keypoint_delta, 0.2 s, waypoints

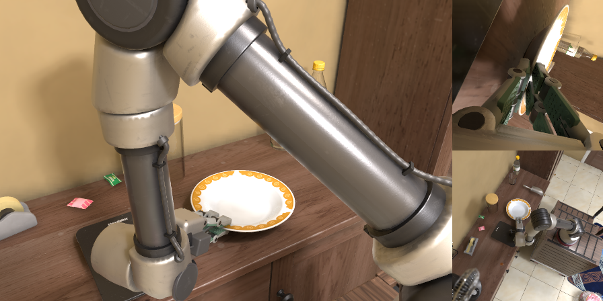R -17 533 635, 51 39 77, 22 -92 33, 7. Camera 570, 0 50 87, 100 -1 0

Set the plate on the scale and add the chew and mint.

R500498499501493503498506498
